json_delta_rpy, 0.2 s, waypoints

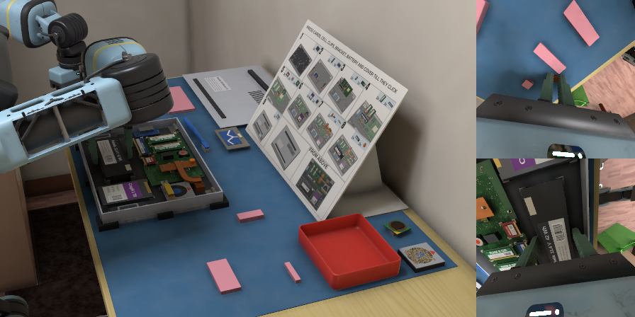R 386 97 32, 0 0 -100, -100 -1 0, 64. L 350 382 16, 0 0 -100, -86 -51 0, 11. Base. Camera 229 -1154 734, 29 82 -50, 94 -33 1

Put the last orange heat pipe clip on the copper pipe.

{"right": {"position": {"x": 0.0, "y": 0.0, "z": 15.0}, "rotation": {"roll": 0.0, "pitch": 0.4, "yaw": 0.2}}, "left": {"position": {"x": 0.0, "y": 0.0, "z": 15.0}, "rotation": {"roll": 0.0, "pitch": 0.4, "yaw": 0.0}, "grip": 0.00}, "base": {"forward": 0.1, "left": 0.0, "turn_left": 0.0}}
